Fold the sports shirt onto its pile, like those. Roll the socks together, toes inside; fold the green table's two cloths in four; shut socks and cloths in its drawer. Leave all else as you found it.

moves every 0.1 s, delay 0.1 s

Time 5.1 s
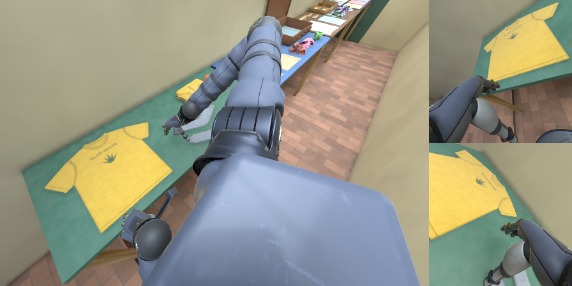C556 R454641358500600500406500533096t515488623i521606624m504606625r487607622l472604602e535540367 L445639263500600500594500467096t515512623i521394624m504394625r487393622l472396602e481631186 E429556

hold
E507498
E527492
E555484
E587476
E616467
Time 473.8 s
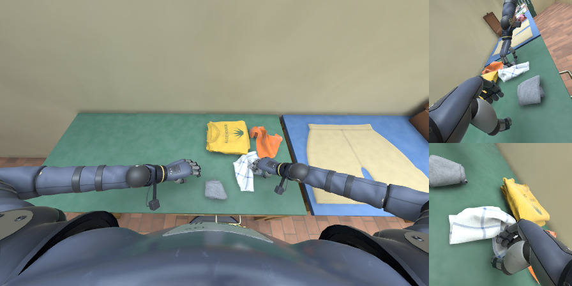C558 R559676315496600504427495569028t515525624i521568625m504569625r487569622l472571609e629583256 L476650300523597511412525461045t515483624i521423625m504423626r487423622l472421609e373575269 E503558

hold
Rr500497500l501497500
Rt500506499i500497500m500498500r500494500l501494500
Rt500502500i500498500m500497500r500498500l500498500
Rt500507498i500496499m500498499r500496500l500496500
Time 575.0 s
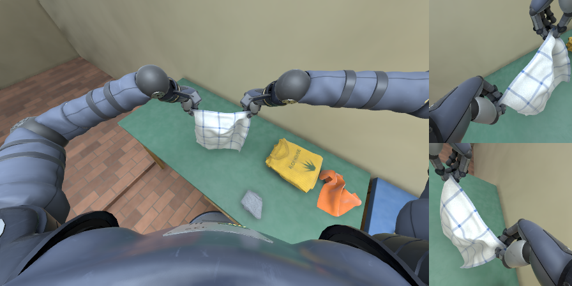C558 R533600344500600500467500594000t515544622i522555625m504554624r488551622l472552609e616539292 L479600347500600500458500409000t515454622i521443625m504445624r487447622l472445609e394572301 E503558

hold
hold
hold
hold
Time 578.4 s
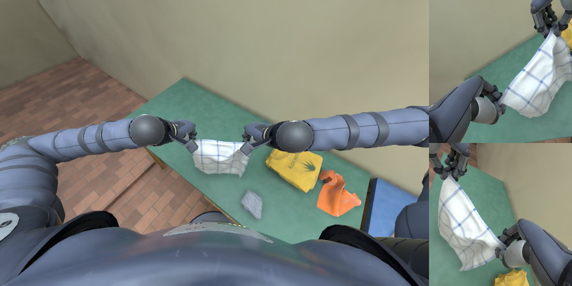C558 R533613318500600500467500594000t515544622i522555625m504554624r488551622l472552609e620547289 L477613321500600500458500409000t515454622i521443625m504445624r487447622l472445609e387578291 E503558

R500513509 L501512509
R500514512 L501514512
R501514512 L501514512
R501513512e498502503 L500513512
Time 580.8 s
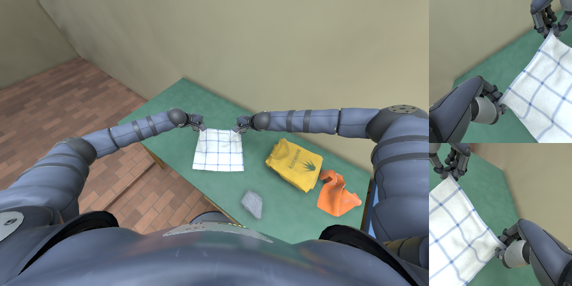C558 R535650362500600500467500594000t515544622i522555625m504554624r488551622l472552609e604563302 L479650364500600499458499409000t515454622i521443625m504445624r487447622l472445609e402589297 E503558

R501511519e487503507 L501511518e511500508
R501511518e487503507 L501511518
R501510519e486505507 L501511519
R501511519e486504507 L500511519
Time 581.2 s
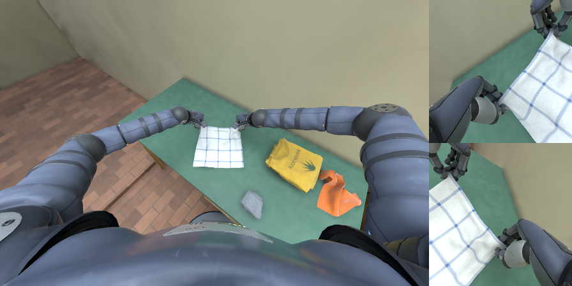C558 R535655370500600500467500594000t515544622i522555625m504554624r488551622l472552609e599565305 L480655372500600499458499409000t515454622i521443625m504445624r487447622l472445609e407590301 E503558

R501511517 L501510518
R501506511 L500506511
hold
R500499500501500500500
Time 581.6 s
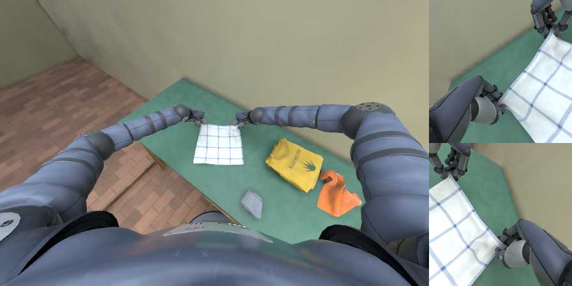C558 R535658376500600500467500594000t515544622i522555625m504554624r488551622l472552609e593566307 L480658378500600499458499409000t515454622i521443625m504445624r487447622l472445609e412590303 E503558

hold
hold
hold
R502499493502500501500 L500499494502500499500
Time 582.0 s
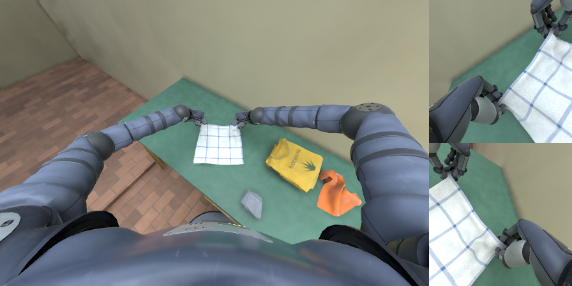C558 R535658376500600500467500594000t515544622i522555625m504554624r488551622l472552609e594566307 L480658378500600500458500409000t515454622i521443625m504445624r487447622l472445609e412590303 E503558

R503497486503500501500 L499496487504500498500
R503495483504500501500 L498494483505500498500
R502494484505500502500 L498495483504500498500
R502497483505500502500 L498497484504500498500
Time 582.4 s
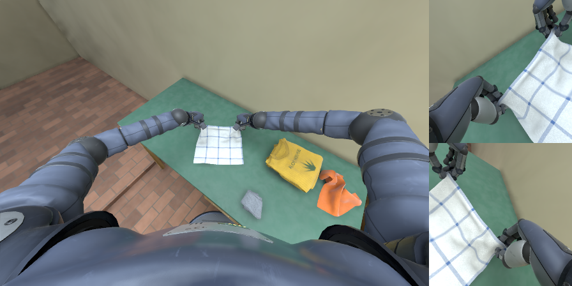C558 R536657371499600505467495594000t515544622i522555625m504554624r488551622l472552609e599568304 L479657373502600505458506409000t515454622i521443625m504445624r487447622l472445609e408592300 E503558

R501498484504500502500 L498498484504500498500
R500498483504500501500 L499497483504500498500
R499497483504500501500 L498497482504500498500
R499497482505500502500 L499498481504500498500
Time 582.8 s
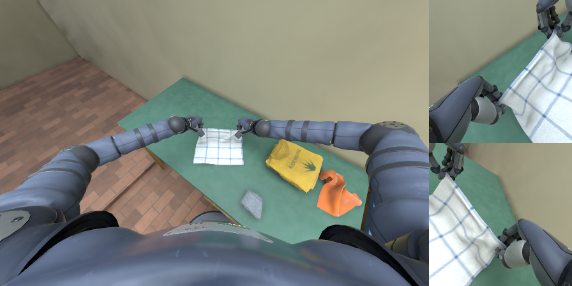C558 R536656364496599512467488594000t515544622i522555625m504554624r488551622l472552609e606572297 L479655366505599511458513410000t515454622i521443625m504445624r487447622l472445609e402594294 E503558

R500498483505500502500e511506487 L499498482504500498500
R500501484504500501500e509506489 L499501484504500498500
R500503486503500501500 L499503485504500498500
R500506486503500502500 L499506485503500499500e493505488
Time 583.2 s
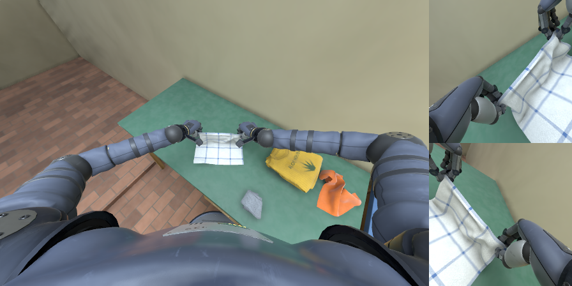C558 R536655357494598518468481593000t515544622i522555625m504554624r488551622l472552609e610575292 L478655359508598518459519411000t515454622i521443625m504445624r487447622l472445609e398597287 E503558

R500505486504500502500 L498505486503500499500
R500505485504500501500 L499505485504500498500
R500504485504500501500 L499504485504500498500
R499505486504499501500 L499504485504500498500
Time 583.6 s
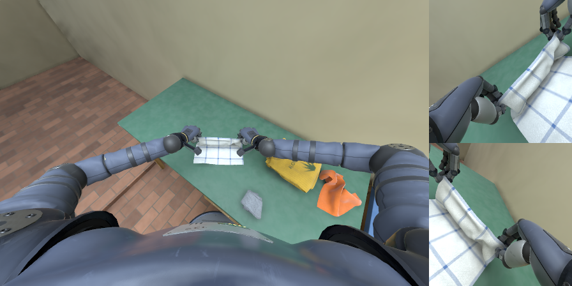C558 R536657351492597524468475592000t515544622i522555625m504554624r488551622l472552609e613580287 L478657353510597523460525412000t515454622i521443625m504445624r487447622l472445609e395599281 E503558

R500505486504500501500 L498505486504500498500
R500508486504500502500 L499509485504500498500
R500511485505500502500 L499512485504500498500
R500513486505500502500 L500513485505500498500
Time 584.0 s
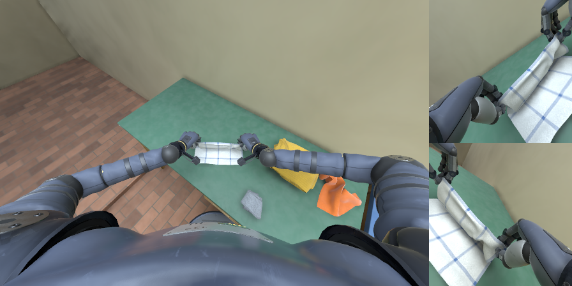C558 R536660346490595529469469590000t515544622i522555625m504554624r488551622l472552609e615585281 L478660347513595529461531414000t515454622i521443625m504445624r487447622l472445609e393603274 E503558

R500513486505500502500e500513487 L499513485505500498500
R500513486506500502500e500512487 L499513486505500498500
R500513486506500502500 L499513486505500498500
R500513488505500502500 L499513487505500498500
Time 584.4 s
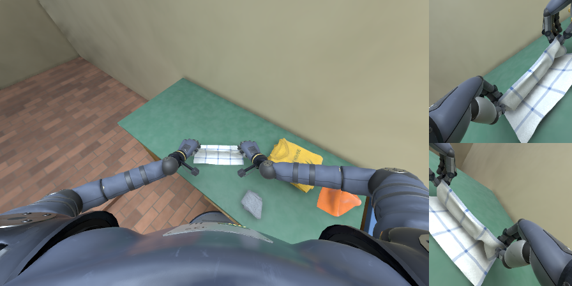C558 R536666340487592537470461587000t515544622i522555625m504554624r488551622l472552609e615591275 L477666341516592535461539416000t515454622i521443625m504445624r487447622l472445609e394608265 E503558

R500513490504500501500 L498513489504500498500
R500513490504500501500 L499513490504500497500e504509481
R500513490505500502500 L499513490505500498500
R500513490505500502500 L499513490505500498500
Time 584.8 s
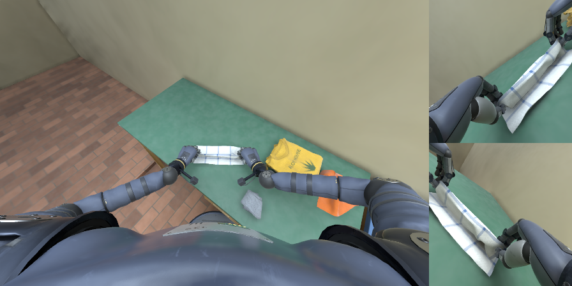C558 R536671336485589543471455584000t515544622i522555625m504554624r488551622l472552609e615596270 L477671337519589541463546419000t515454622i521443625m504445624r487447622l472445609e395612256 E503558

R500512491504500502500 L499512490504500498500
R500507494 L500507493
R499502498501500500500
L500500501
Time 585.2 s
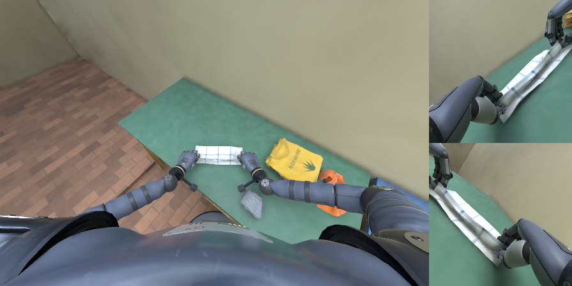C558 R536675333483587547472450582000t515544622i522555625m504554624r488551622l472552609e613600266 L477674334521587545464550421000t515454622i521443625m504445624r487447622l472445609e398615248 E503558

R500501500
L500500500
hold
hold
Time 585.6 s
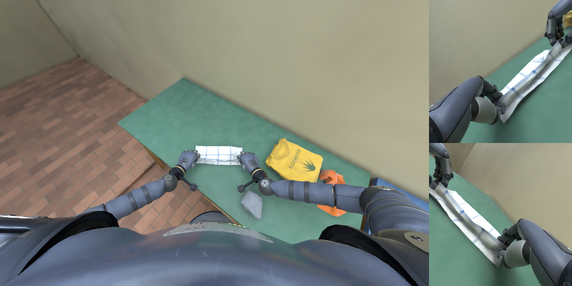C558 R536675333483586547471450582000t515544622i522555625m504554624r488551622l472552609e613600266 L477675334521587545464550421000t515454622i521443625m504445624r487447622l472445609e398615247 E503558

hold
R500500500498500499500i499493498 L500500500498500501500t501494498
R500499500495500498500t501503500i499496499m501500500r500502500l500502500 L500499499496500502500t501498499i500504499m500499500r500498500l500498500
R500499500494500498500t501495502i499501500m500503501r500507500l500507500 L500499499495500502500t500506502i501500500m500497501r500495500l500495500
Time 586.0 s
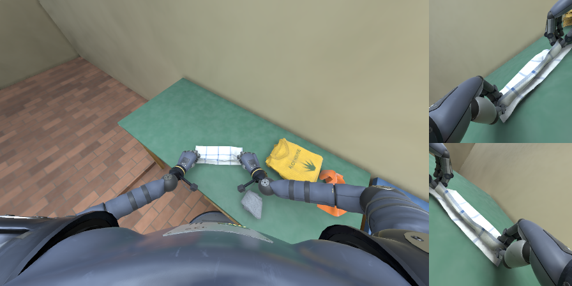C558 R536675332484588546471452583000t515544622i522555625m504554624r488551622l472552609e613600266 L477675334520588544463548420000t515454622i521443625m504445624r487447622l472445609e398615248 E503558

R500499499495500499500t500490502i500505500m500506501r500508500l500510500 L500500499495500502500t500513502i500496500m500494501r500492500l500492500
R500500498495500499500t501488502i500507500m500507501r500509500 L500499499495500502500t500514502m500494501r500492500l500492500
R500499499495500498500t500492501i500505500m500504500r500505500 L500499499495500503500i500496501r500495500
R499499499494500498500t500494500i500505500m500504500r500506500l500505500 L500500499495500503500t500506501i500496501m500496501r500496500l500496500
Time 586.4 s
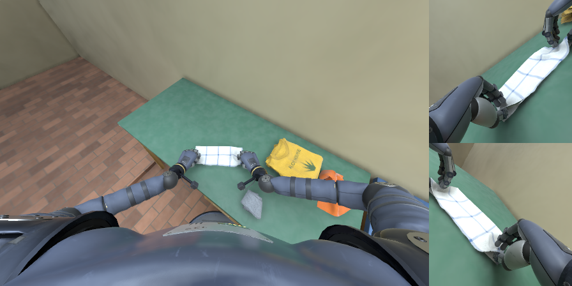C558 R536675332486591539470459586011t515534624i521560625m504560625r488560622l472562609e614598268 L477674333517591537462541417012t515467624i521439625m504439625r487439622l472437609e396613253 E503558

R499499498494500498500t500496500m500503500 L499500499494500502500t500504500i500496500m500496500r500496500l500496500
R500499499495500498500t500496500i500504500m500504500r500505500l500505500 L500499499494500502500
R500500498495500498500 L500499498495500503500i500498500
R500501494493500498500e500491510 L499500494494500503500
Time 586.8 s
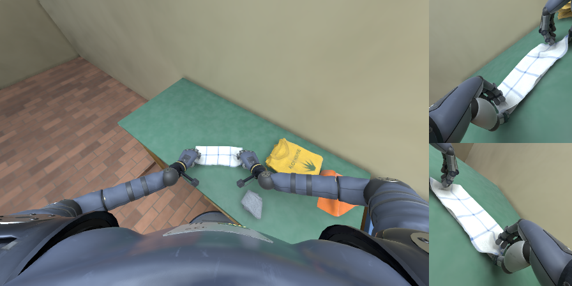C558 R536675331489594531469467589020t515529624i521565625m504564625r488565622l472567609e614596270 L477675332514595530461533414021t515471624i521435625m504435625r487435622l472433609e394610258 E503558

R500500490491500497500e501490511 L499500490492500504500
R500500489490500496500 L499501488490500504500
R500501488490500496500 L499501488490500504500
R500501488490500497500 L499500488491500504500
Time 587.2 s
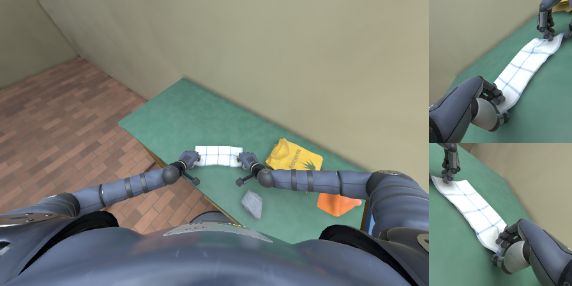C558 R536675326494598519468480593022t515528624i521566625m504565625r488566622l472568609e615593274 L476675327508598518459520411022t515472624i521435625m504435625r487434622l472432609e393608262 E503558

R500499489491499497500t500499500i500501500m500501500r500501500l500501500 L498499489491501505500t500501500i500499500m500498500r500499500l500498500
R503492494494495498500 L494493494494504503500
R505484500497492499500t500497500i500502500m500503500r500502500l500502500 L490487500497508502500t500503500i500497500m500497500r500497500l500497500
R507480503498491499500m500502500 L488484502498510501500i500498500
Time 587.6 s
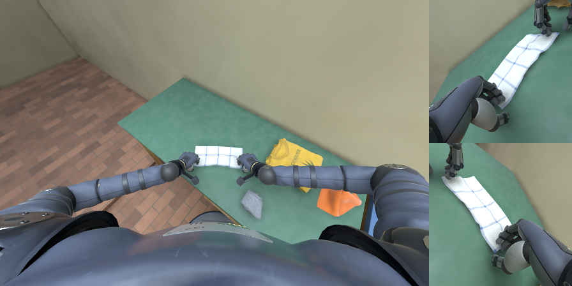C558 R537673323497600508463491593024t515528624i521566625m504566625r488567622l472569609e616589277 L474673324503600508455508411024t515472624i521434625m504433625r487433622l472431609e391605266 E503558

R506479503498490499500t500497500i500503500m500503500r500502500l501503500 L488483503498510500500t500503500i500497500m500498500r500497500l500498500
R506479504499490499500r500502500 L488483503499510500500
R506480504499489499500t500497500i500503500m500503500r500503500l500504500e509473506 L487484505499511501500t500503500i500497500m500497500r500497500l500497500
R508482507499487500500 L486487513499514501500
